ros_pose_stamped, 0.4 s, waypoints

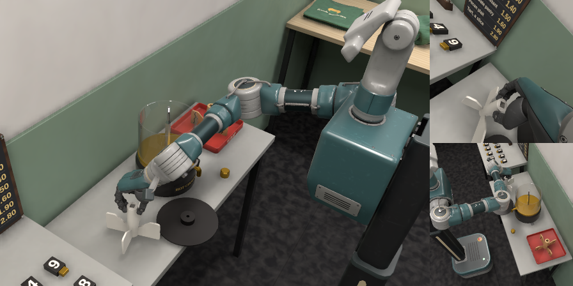R 499 262 144, -1 0 -100, 97 25 -1, 23, tips 15 27 124, 24 65 125, 6 64 125, -10 40 62, -21 40 56. Base. Camera -39 868 1054, 36 -68 -64, -84 -53 10
pose: {position: {x: 0.4992, y: 0.2623, z: 0.1443}, orientation: {x: -0.614, y: -0.790, z: 0.004, w: 0.003}}
gripper: {position: 0.0225}
thumb: {thumb_x: 0.0155, thumb_y: 0.0270, thumb_z: 0.1241}
index: {index_x: 0.0238, index_y: 0.0647, index_z: 0.1252}
middle: {middle_x: 0.0065, middle_y: 0.0645, middle_z: 0.1255}
ring: {ring_x: -0.0096, ring_y: 0.0403, ring_z: 0.0620}
little: {little_x: -0.0207, little_y: 0.0397, little_z: 0.0560}
base: {forward: 0.0000, left: 0.0000, turn_left: 0.000}

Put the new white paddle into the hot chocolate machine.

pose: {position: {x: 0.5063, y: 0.2448, z: 0.2504}, orientation: {x: -0.614, y: -0.789, z: 0.005, w: 0.005}}
gripper: {position: 0.0075}
thumb: {thumb_x: 0.0175, thumb_y: 0.0543, thumb_z: 0.1141}
index: {index_x: 0.0217, index_y: 0.0520, index_z: 0.1211}
middle: {middle_x: 0.0056, middle_y: 0.0509, middle_z: 0.1194}
ring: {ring_x: -0.0096, ring_y: 0.0404, ring_z: 0.0584}
little: {little_x: -0.0208, little_y: 0.0399, little_z: 0.0533}
base: {forward: 0.0002, left: 0.0002, turn_left: 0.000}
